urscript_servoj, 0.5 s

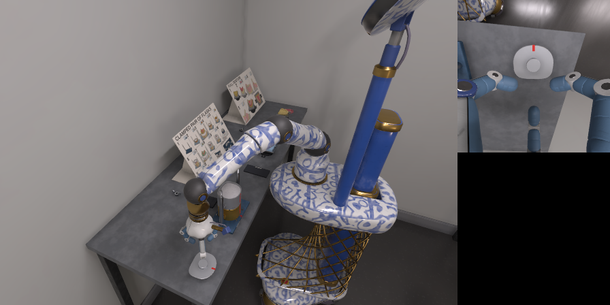R joints -58 52 -7 61 7 67 -4, 406 490 128, -1 1 -100, 57 82 0, 48, tips 0 -32 133, 28 16 132, -27 16 132. Torso joints 584. Base. Camera 177 995 902, 21 -79 -58, -97 -26 0
servoj([-1.0156, 0.9103, -0.1247, 1.0661, 0.1160, 1.1704, -0.0706])
rq_move(169)
set_thumb([0.000, -0.032, 0.133])
set_index([0.028, 0.016, 0.132])
set_middle([-0.027, 0.016, 0.132])
set_torso([0.584])
set_base([0.000, 0.000, 0.0000])

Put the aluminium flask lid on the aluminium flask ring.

servoj([-1.0106, 0.9855, -0.1115, 1.1174, 0.1177, 1.0382, -0.0741])
set_base([0.000, 0.000, 0.0006])
